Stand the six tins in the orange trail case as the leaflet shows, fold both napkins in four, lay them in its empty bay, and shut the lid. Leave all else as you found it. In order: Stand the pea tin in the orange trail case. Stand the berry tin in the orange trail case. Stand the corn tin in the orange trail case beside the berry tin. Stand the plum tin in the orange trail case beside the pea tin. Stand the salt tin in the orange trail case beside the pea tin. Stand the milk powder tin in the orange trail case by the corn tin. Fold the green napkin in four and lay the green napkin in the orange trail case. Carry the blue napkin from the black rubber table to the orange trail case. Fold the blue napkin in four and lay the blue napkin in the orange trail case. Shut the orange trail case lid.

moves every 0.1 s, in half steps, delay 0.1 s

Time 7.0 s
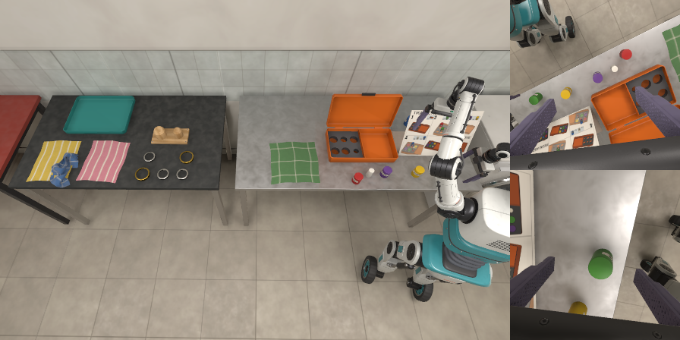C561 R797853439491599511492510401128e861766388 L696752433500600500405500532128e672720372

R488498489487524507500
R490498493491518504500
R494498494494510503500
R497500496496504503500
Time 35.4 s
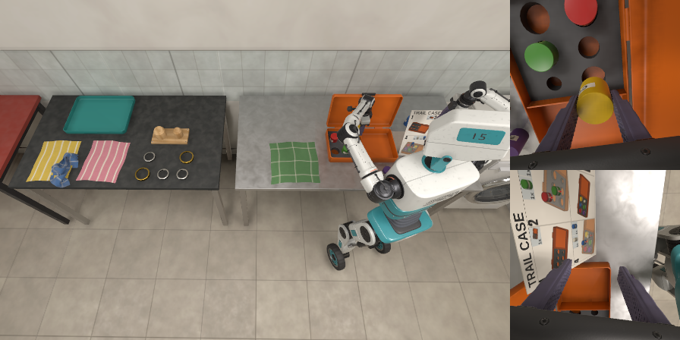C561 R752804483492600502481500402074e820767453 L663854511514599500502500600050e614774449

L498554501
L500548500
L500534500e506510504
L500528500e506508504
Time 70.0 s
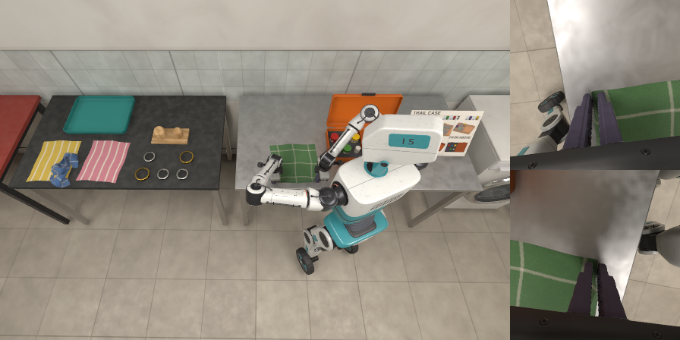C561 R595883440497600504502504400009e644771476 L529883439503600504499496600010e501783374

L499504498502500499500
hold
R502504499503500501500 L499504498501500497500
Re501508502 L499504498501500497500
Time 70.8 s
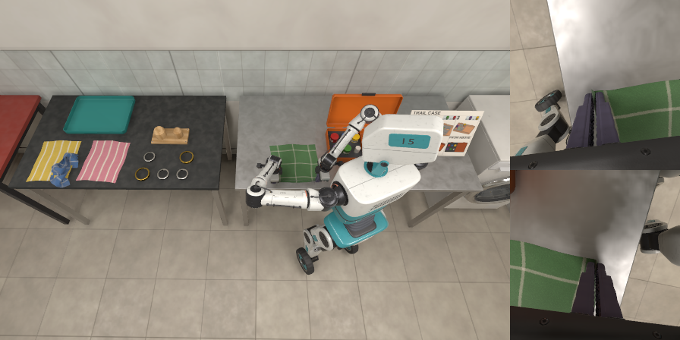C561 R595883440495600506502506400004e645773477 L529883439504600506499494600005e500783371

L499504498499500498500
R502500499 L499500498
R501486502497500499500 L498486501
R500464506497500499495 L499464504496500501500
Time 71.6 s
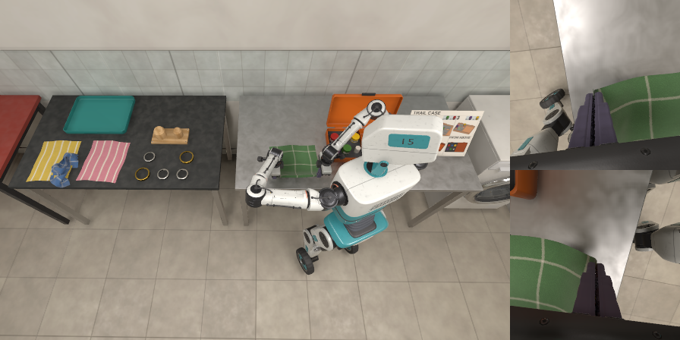C561 R596867442497600502502502400002e651767480 L529867440502600503497497600002e501780371

R505398502e532452499 L506400498494500502500
R508400497499498498500e530452495 L509400495498498501500
R511400494499498498500e527454492 L511400490
R512400491499498498500e528454490 L512400487498498501500
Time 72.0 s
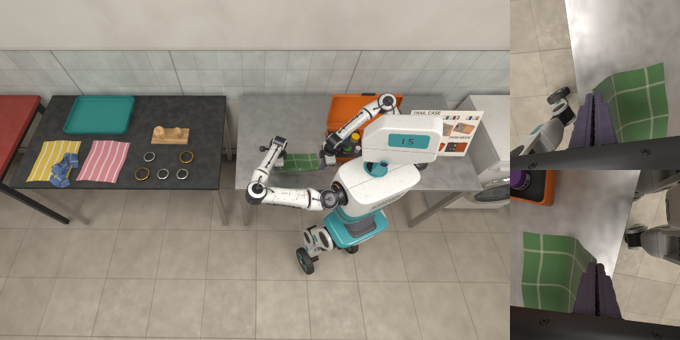C561 R597845442499600500504500400002e658756480 L531845440500600500497500600002e501773371

R514400491e528456488 L512400487497496499500
R512400491499498498500e525460487 L512402487
R512406491e520464486 L512406487500498500500
R510414492e518468485 L510414488
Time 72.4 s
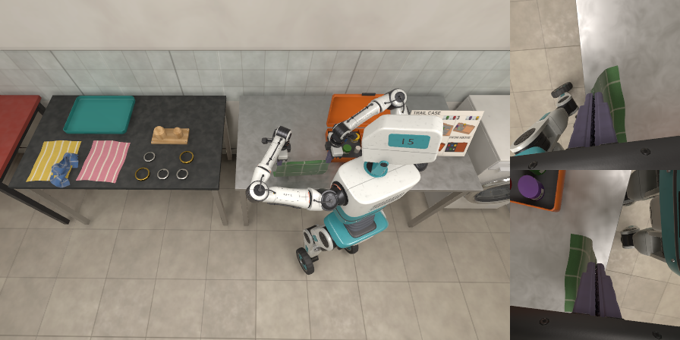C561 R599822440499600500505500400002e664746477 L533822437500600500495500600002e503767369

R508434493500498500500e512474487 L509434490
R505456496 L506456494497498499500
R502478499 L501478497
L500494500
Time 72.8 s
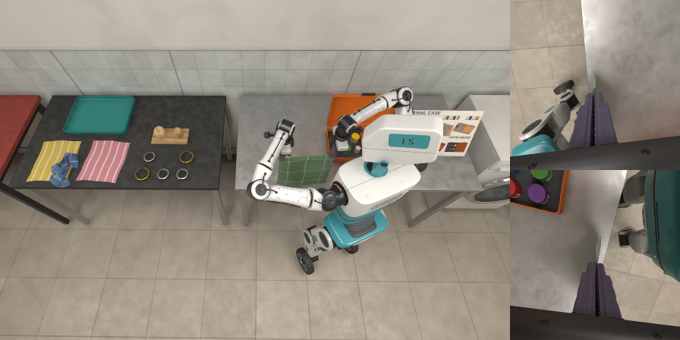C561 R601809439499600500506500400002e668740474 L535809435500600500494500600002e504762369

hold
hold
hold
hold
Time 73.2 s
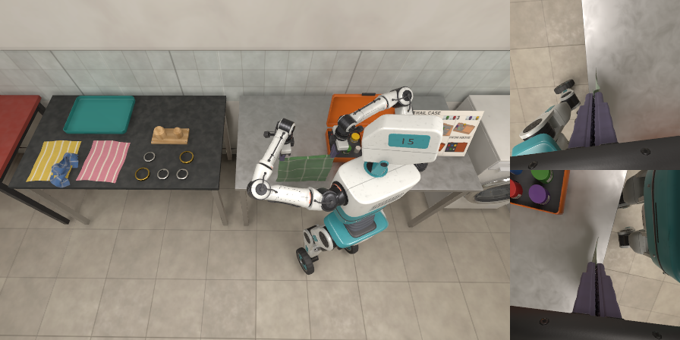C561 R601809439500600500506500400002e668740474 L535809435500600500494500600002e504762370

hold
R499508515 L498508518
R498516535 L497516537
R497526561 L496526559e508488544
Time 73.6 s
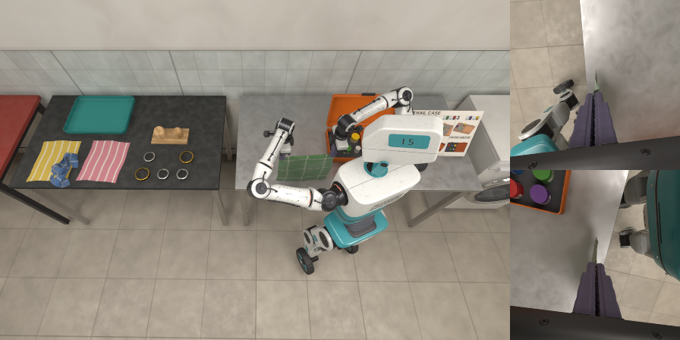C561 R601810441500600500506500400002e668741475 L535810437500600500494500600002e504762371

R495536579 L494534577e512486555
R493542586 L495540585
R494546587 L494546589
R494550587e512532521 L494550589
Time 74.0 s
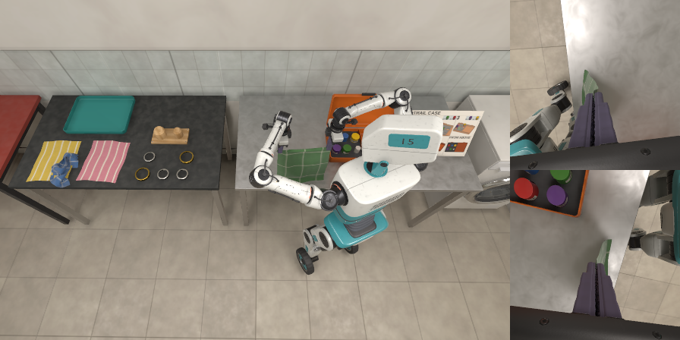C561 R600818458500600499506499400002e671748480 L534818454500600499494501600002e506759383

R495552585e509530518 L494552587
R495554585e506536517 L495556585
R494556583e502540516 L495558585
R494558583e499540515 L494560583
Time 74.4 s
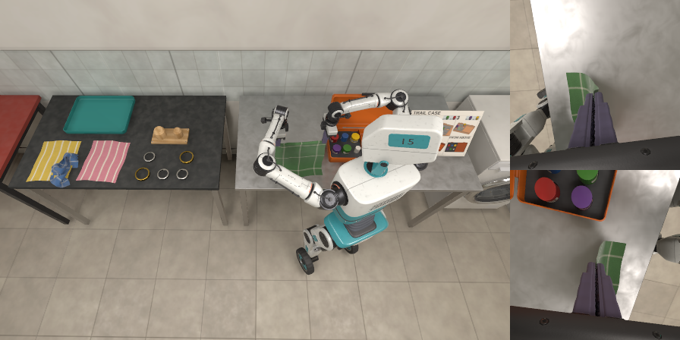C561 R599830477500600499506499400002e673756485 L533830473500600499494501600002e511762399

R493560581e494540513 L493560581
R495562579e491544512 L493562581
R494564577e488542509 L495564579
R494562572 L495562574
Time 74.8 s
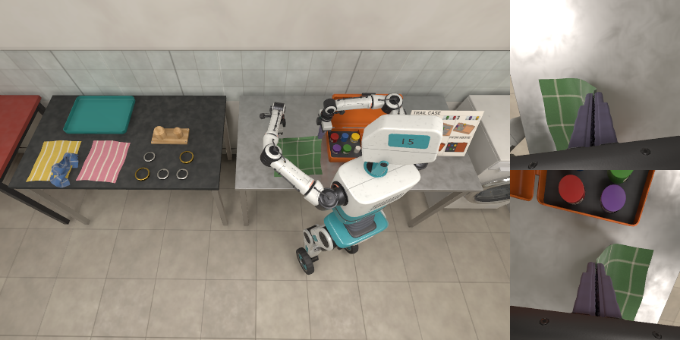C561 R598844495500600499506499400002e672766488 L532843490501600499494501600002e519769415

R494556566 L495558568
R495542551 L496544553
R497528533 L498530535
R499512515 L498514518
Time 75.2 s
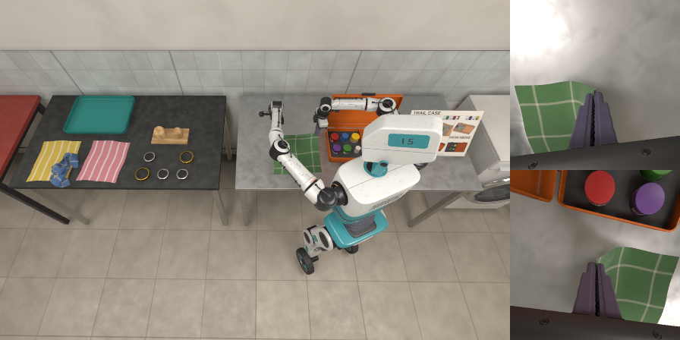C561 R597855508500600499506499400002e669774489 L531854503501600499494501600002e530778428

hold
R500500500
hold
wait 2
R501496480 L502496482
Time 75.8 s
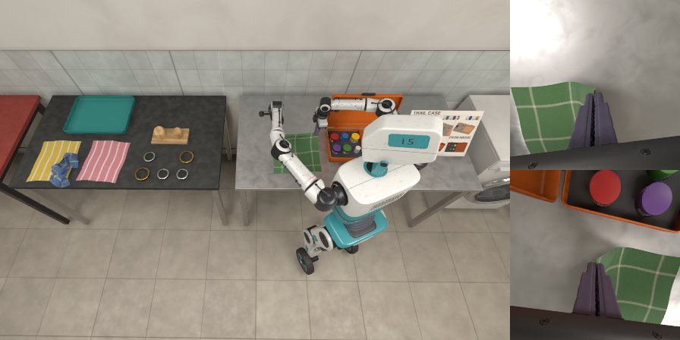C561 R597856509500600500506500400002e668776489 L531855505500600500494500600002e532780430

R503490456 L505494460500502500500e458474462
R507486431500502500500e515476501 L506494434
R508492412e515474499 L507500414499502498500
R508512406e506488500 L509518407
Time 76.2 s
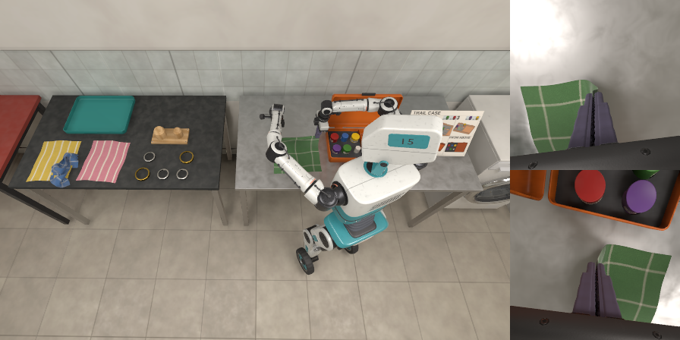C561 R597854500499600501506501400002e671773489 L531855497499600500495500600002e524775422

R508536406497502499500e494506500 L508538410
R505556415e487518500 L505556420
R504566428e480522499 L504564430
R503570437e480526499 L504566441
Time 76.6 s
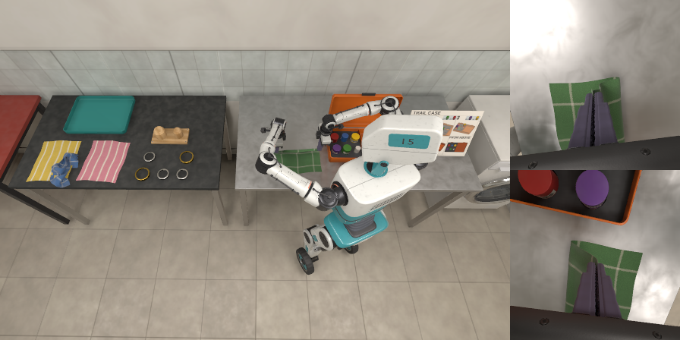C561 R599861480500600500504500400002e671772489 L533862477500600501495499600002e512775408

R504566445e478530497 L502564448
R503556454e482530498 L502554459
R502544465 L503544467
R502536471 L501532474
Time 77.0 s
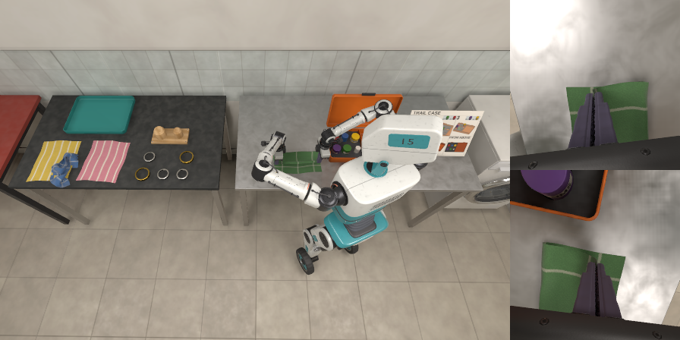C561 R599875468500600500504500400002e666778488 L533876466500600500495500600002e508779401

R503528478500500500530 L500526477500500500530
R500514483 L500514483
R499504485 L502504487
R500498487 L500498489
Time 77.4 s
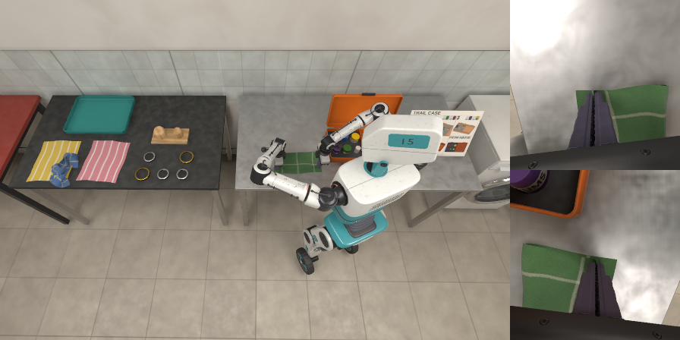C561 R600881463500600500504500400002e663782488 L534881461500600500495500600002e507782398

R500498489 L500496489
R500496489 L500496487
R500494489 L500494487
R499478492 L503478490
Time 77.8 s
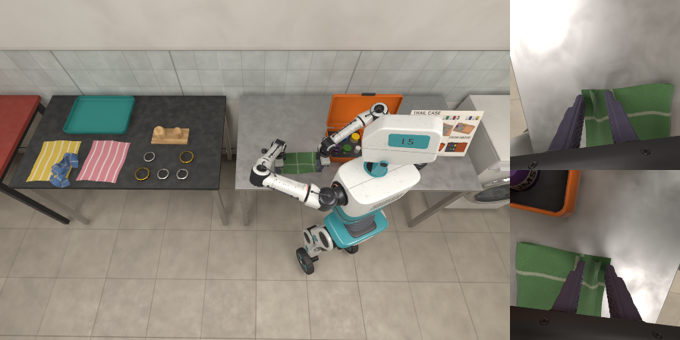C561 R600881460500600500504500400032e662782488 L534881458500600500495500600032e506781396

R501460496500498500500 L505460496
R502450506498490501500 L516452498500490500500
R498452513498480501500e518472504 L532452501501480497500
R498464518497472503500e516480503 L543462506503472497500
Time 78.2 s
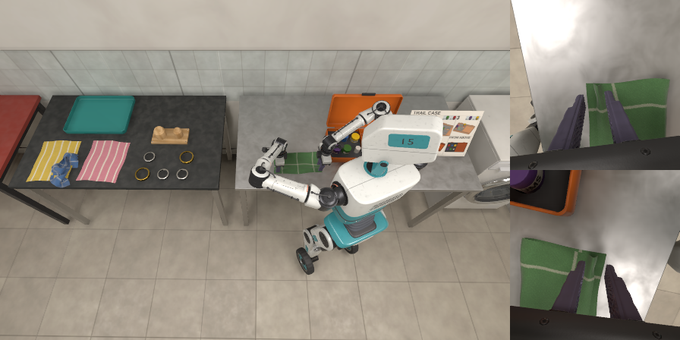C561 R600873459499600500508500400032e664778488 L535873457500600501492499600032e505779393

R498476518497466503500 L548474508503466497500
R499480520495462504500 L553482506503464497500
R497482522495462504500 L554482508503462497500
R497484522497464503500 L555482510503462497500
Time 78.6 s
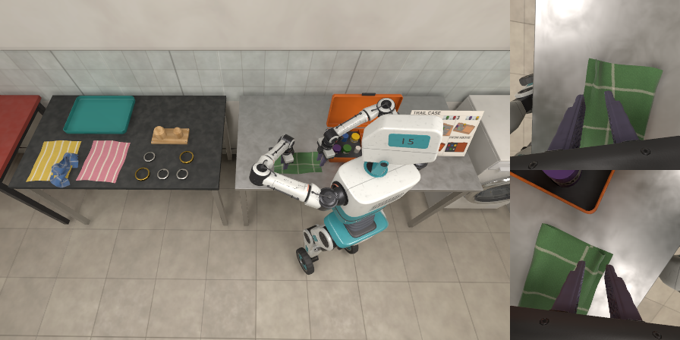C561 R599867463497600497532498405032e669775489 L546867458502600504468497595032e506776395

R498484524497464503500 L557484509504462494500
R497486527495462504500 L559486510504464494500e513484525
R498488529495462504500 L561488510505464496500e518484532
R498490530497464503500 L564490511503462497500
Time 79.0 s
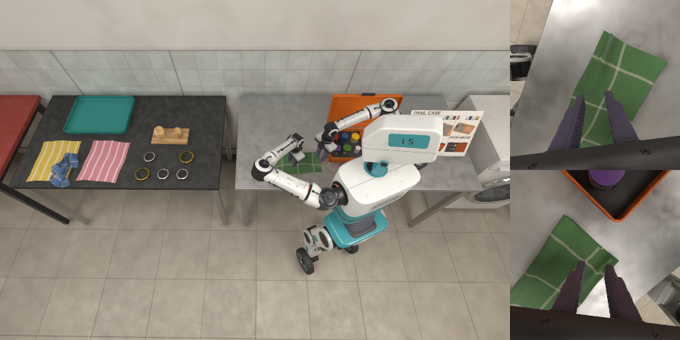C561 R599863469496600492558496418032e672776490 L558863460504600507443496582032e509773401

R498492529497462503503 L561490510502462495503
R498494524497462503500e507504502 L554494508504462494500
R499496522497464503506e503506501 L548496508505462496506
R499498522497464503500e503508501 L548496508505464496500
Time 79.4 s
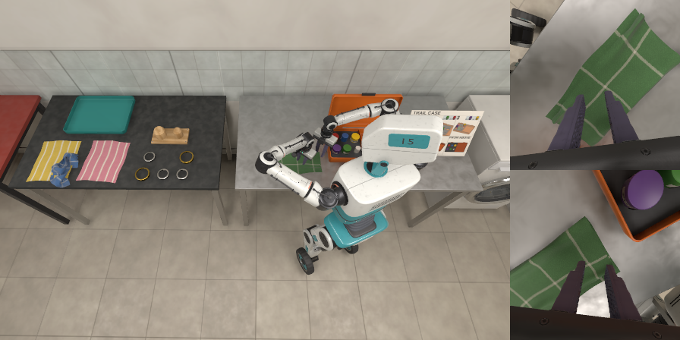C561 R599861475496599488578495438032e674778491 L571861462504599511422496562032e514772409

R499498520495462504505e498510501 L548498510504464494504
R499498520495462504500e500506500 L548500510504462494500
R499500522498462505503 L550500507503462497503
R499500522498462505500 L551500507503464497500
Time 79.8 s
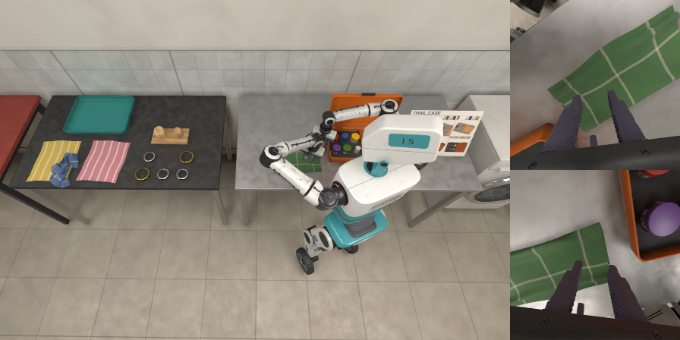C561 R598861479497599484593496463041e674780491 L582861464503599516407497537041e519771416

R499502522497464503503 L552502509505464496500
R499502522497466503500 L550502509505464496500
R499502522497466503500 L546502509505466496504e538498533
R500502517497474503500 L536502506503474497500e530496525
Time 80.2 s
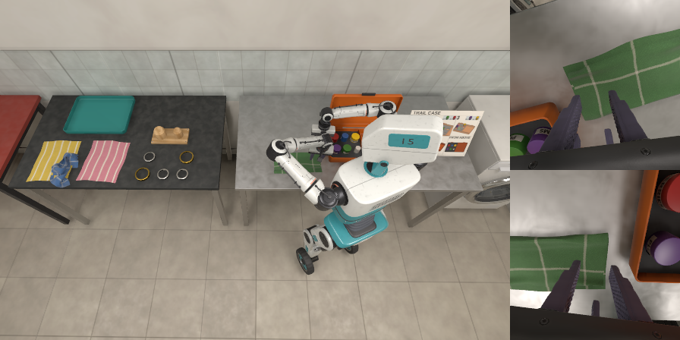C561 R598861484499598481599499490047e673783491 L593861466500598519401498510044e527772425

R497502510499482503500 L525500504501482497500
R499500504 L513500502501490497500
R501500502500498500500
hold
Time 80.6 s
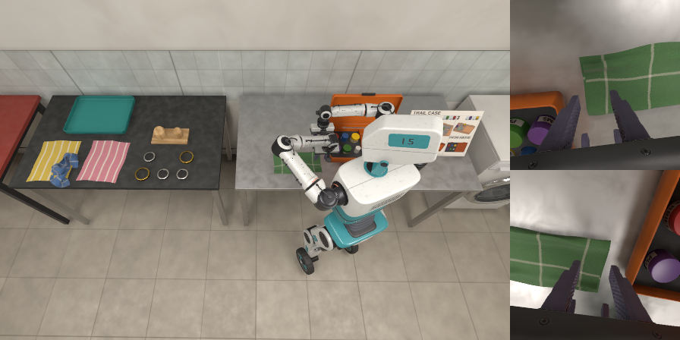C561 R598861487501598479600500505047e671784490 L599861467499598520400500495048e533771429

hold
R501518502501502502500 L502518499501502502500
R503538503501504502500 L504538499499506503500
R508556505499506504500 L506556498499508504500
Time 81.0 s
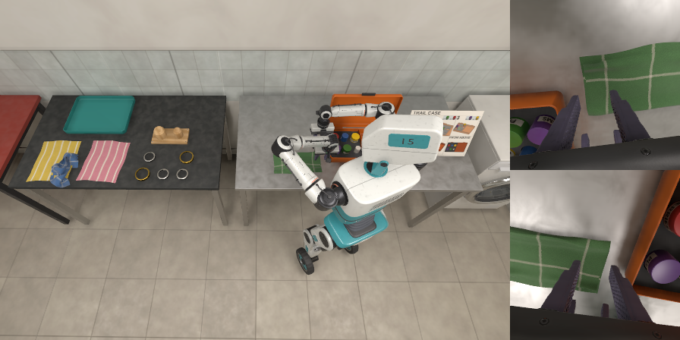C561 R598862487500598479600501504047e672785490 L599863467499598521400500496048e533772429

R508566505500508506500e520530503 L505566496499508504500
R508562504499506504500e509526501 L505562496501506504500
R505550502 L503550497
R503540501501502502500 L502538499
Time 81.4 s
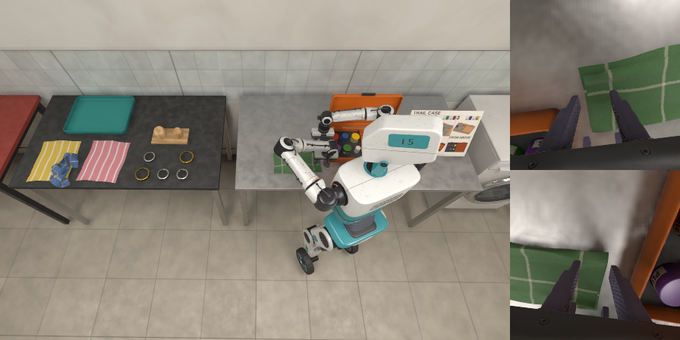C561 R600876488496598479600504499047e674791491 L600876466497598520400496501048e536780433

R500532500501502502496 L500532500500500500494
R501518502500500500500 L500518500
R500506500500500500491 L500504500500500500489
R498502501 L498502501
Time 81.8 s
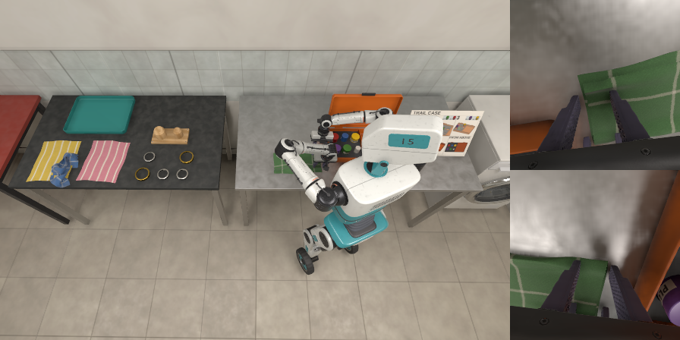C561 R600882488496598479600504499044e674795490 L600882466496598521400496501048e537784434

R494502500498500501494 L497502499503500501484
R491502499 L494502500
R489502500499500503490 L492502501501500502492e500494500
R491502499 L489502500500500500500e499494498
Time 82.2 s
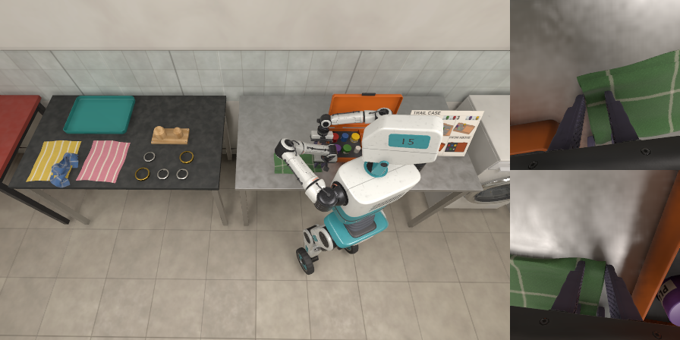C561 R600882488496598478600504498032e673795490 L600882466496597522400496501032e537784434

R494502500498500501497 L491502499502500499496
R493502498497498499500 L491502499501500497500
R494504500499498496495 L494504500501500497494
R494504500499500498500 L494504500
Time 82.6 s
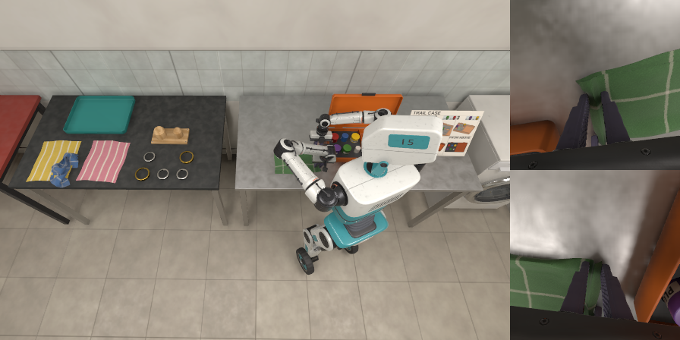C561 R598882488496597477600504499020e672796490 L599882466497597523400497501020e536783433

R496504499498500501495 L494504500500500500495
R496504499 L491504499501500502500
R494504500498500501497 L491504499501500502497
R494504500 L492504501501500502500
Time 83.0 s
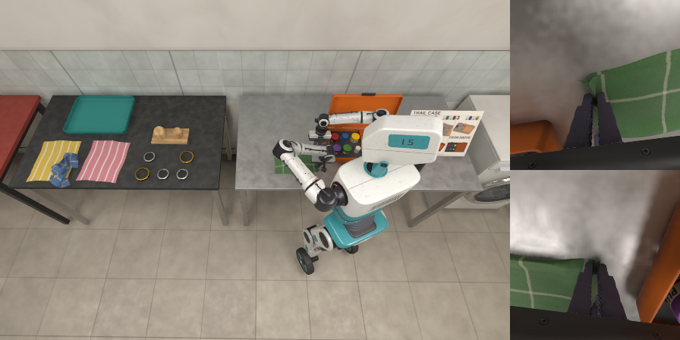C561 R597882488496597476600504499009e671796489 L597882466497597524400497501009e535783432

R494504500498500501500 L494504500501500502500
R494504500499500503500 L493504498501500504500
R493504498499500503500 L491504499
R494504500499500503500 L491504499501500502500
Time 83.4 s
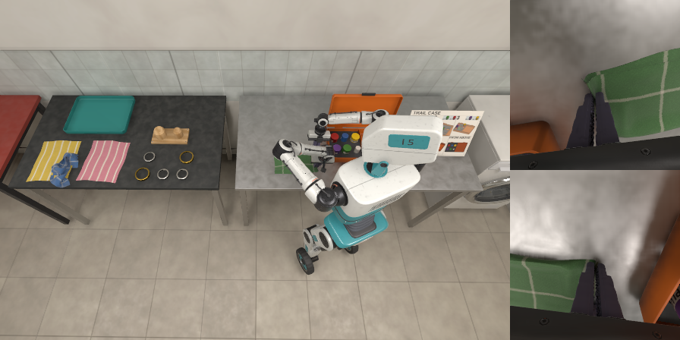C561 R596882488494597475600506499004e670797489 L596882466495597525400495501005e534783432

R494504500498500501500 L491504499
R496504499
R496504499498500501500 L496504499500500500500
L496504499
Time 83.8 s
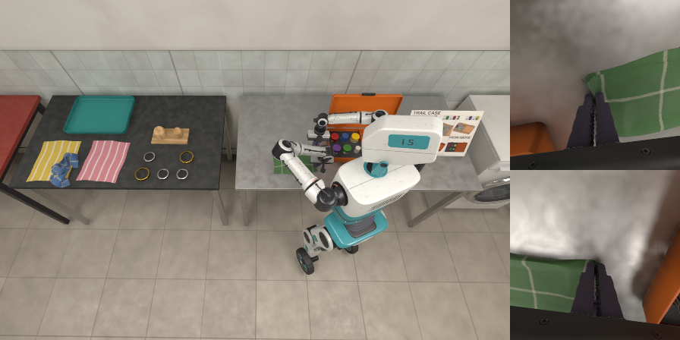C561 R594882488494597475600506499004e669797489 L595882466495596526400494501005e534782431

R500502500497500499500 L496502499502500499500
R498494501501500497500 L496492499499500498500
R496480499502500495500e487478498 L494480500497500497500
R494464500506500494500 L494466500494500496500
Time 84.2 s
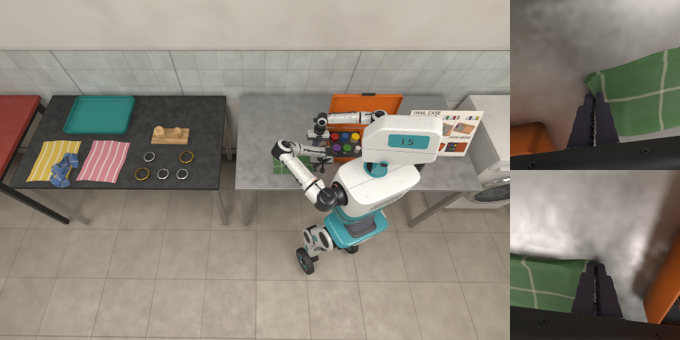C561 R594882488494596474600506499004e669798489 L594881466495596526400495501004e533782431

R493458498508500493500 L494458500494500494500
R493464498506500494500 L494464500494500494500
R496474499505500496500 L494474502494500496500
R498486501501500497500 L498486501497500497500
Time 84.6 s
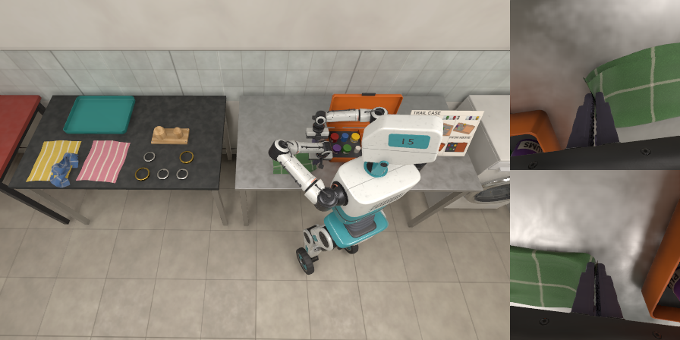C561 R592873488499598479600501499004e665790488 L593873466500598521400499502004e528777427

R500496500
hold
hold
R494480500498500501500 L494482502503500501500
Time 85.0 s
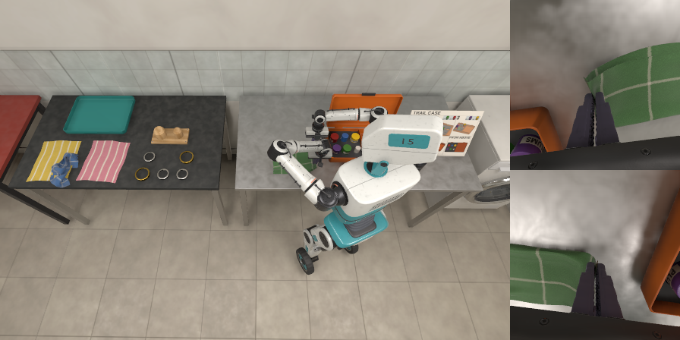C561 R592872488500598479600500499004e664790488 L592872466501598521400500502004e528776426

R489458500496500501500 L488460502504500501500e488468483
R485432499494500500500 L481434501508500499500
R484416497491502499500 L477416502508502499500
R490410495491512499500 L479410501506512500500
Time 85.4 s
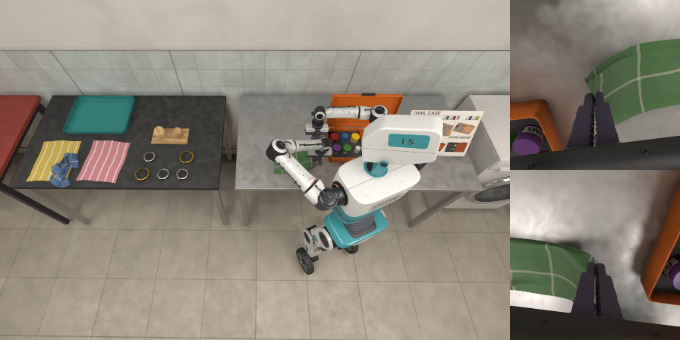C561 R590863488499597476600500499004e663787488 L590863466501597524400500502004e525771423

R499414492496524499500e518454504 L486414503504522501500
R508418493498532501500e532446507 L491420503500530500500
R512420491500534500500 L495422504500534500500
R516422490499536498500 L495422504500536500500
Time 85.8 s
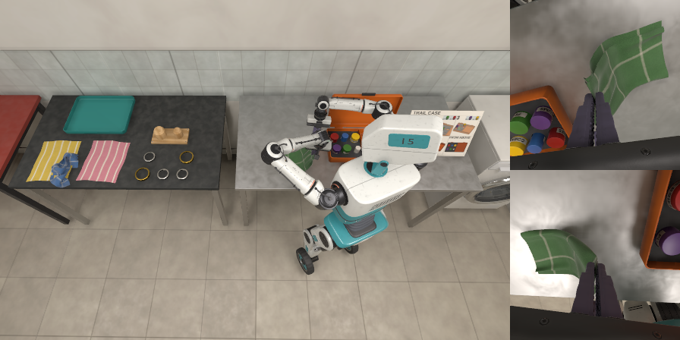C561 R589844487495596473599500483004e666777489 L586844467505596527401500517004e519762413

R517422489498536501500 L495422504498536501500
R520422491498536501500e542456499 L497422503500536500500e494478477
R520422491499536498500e538452495 L497422503500538500500e497478480
R519422489499536498500e533452492 L495420504500538500500
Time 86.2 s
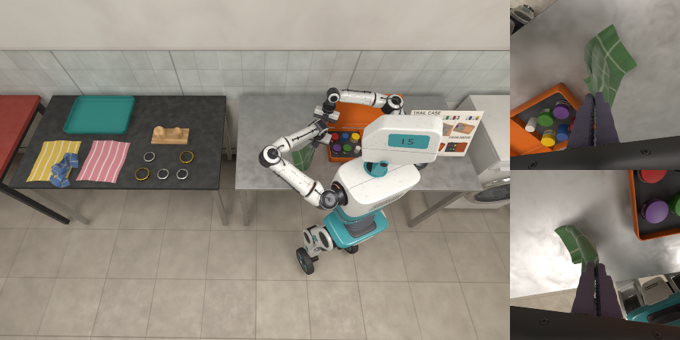C561 R593827485487596476590501457004e676768489 L586827468512596525410500543004e517758407

R518422491498536501500 L495422504500536500500
R519422493498534501500 L497422503500536500500
R520422491499534498500 L497422503500536500500
R518424491499534498500e525456482 L496426501501534502500
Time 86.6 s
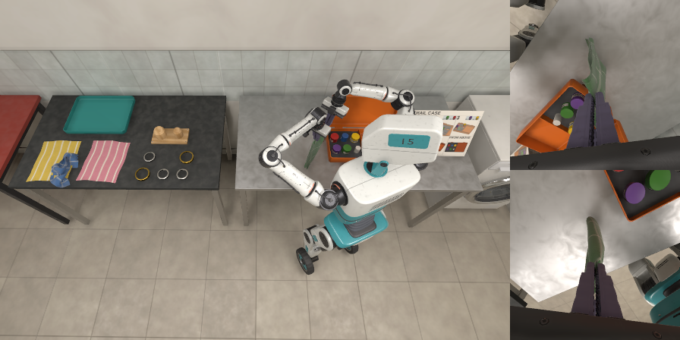C561 R597809483481596480575501434004e683758487 L585809468519596521425500566004e517755404

R516430492500532500500e524458483 L496432501501532502500
R515446495500524500500e519470487 L498446501500524500500
R509466495498516501500e511480490 L499464503500516500500
R503484497 L498484501498508501500
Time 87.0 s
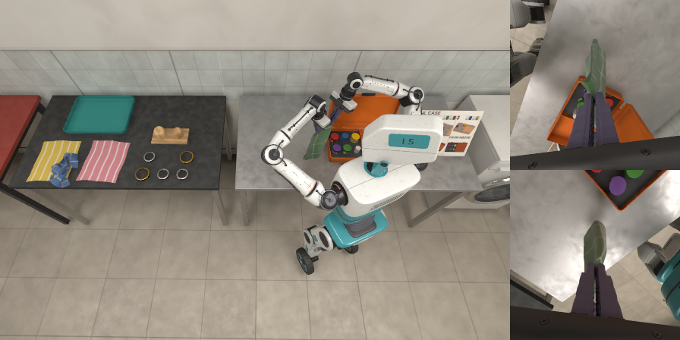C561 R601794481477596485557501418004e689750484 L584794469523596516442500582004e519752406

R502494499499502498500
hold
hold
hold
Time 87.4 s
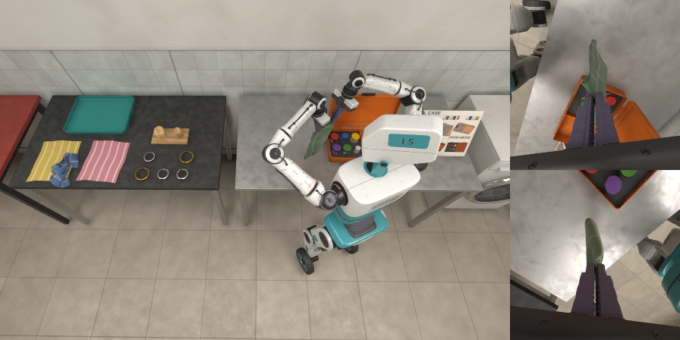C561 R602792480477596485554500416004e689748483 L584792469523596514445501584004e520751406

B500500496
B501500485
B502500470
L501500504 B503500456
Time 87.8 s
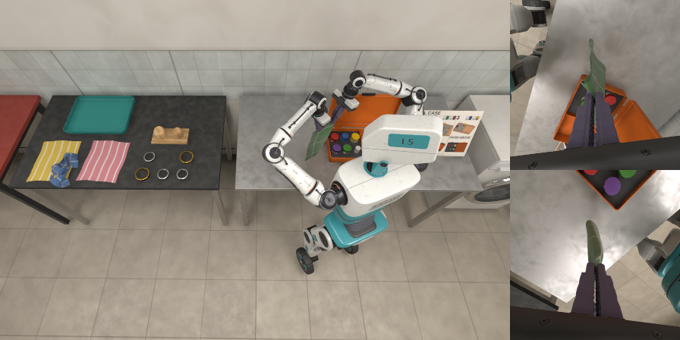C561 R603792481477596485553500415004e691748482 L585792470524596514447501585004e520751409

R503500503 L503500503500502500500 B504500444
L503500501 B505500435
B505500430
B505499429
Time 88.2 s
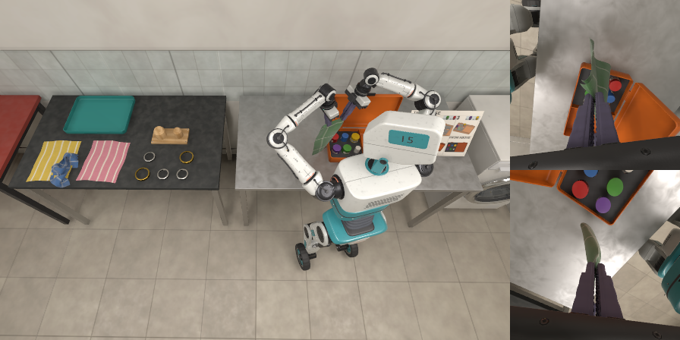C561 R620792487475596489538500408004e706748474 L600792479526596510462501593004e526751429

B504499431
B504500436
B504500444
B503500455
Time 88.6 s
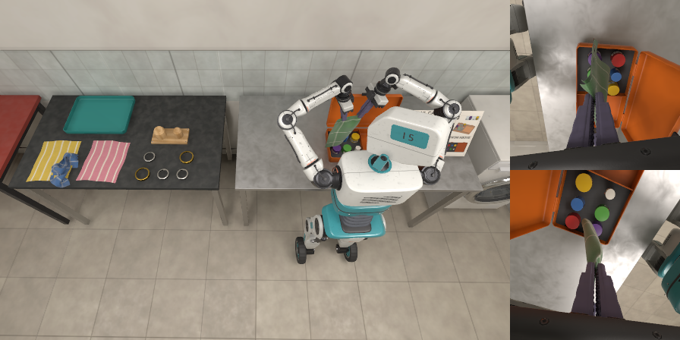C561 R643792491473596495518500402004e724748459 L622792487527596504482501598004e539751454

B502500468
B501500483
R497500500
L496500499
